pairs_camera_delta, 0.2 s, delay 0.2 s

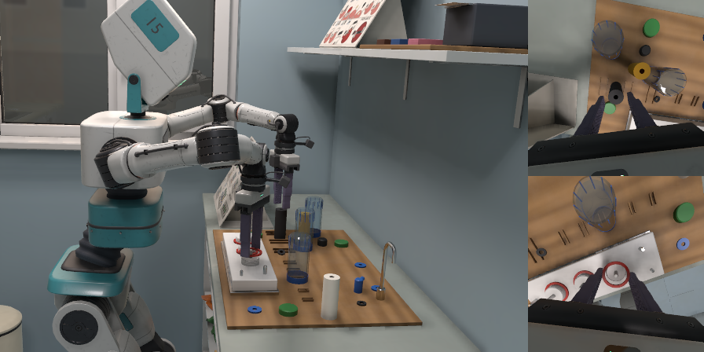R -36 195 1548, -5 98 21, -38 18 -91, 60. L 58 86 1878, -5 98 22, 42 22 -88, 52. Base. Camera 619, 5 -98 -22

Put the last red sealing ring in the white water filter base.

R: position x=+0 y=+5 z=+1 rotation rx=+0.0 ry=+0.0 rz=-0.1 grip=-6 | L: position x=+0 y=+0 z=+0 | base forward=+0 left=+0 turn_left=+0.0
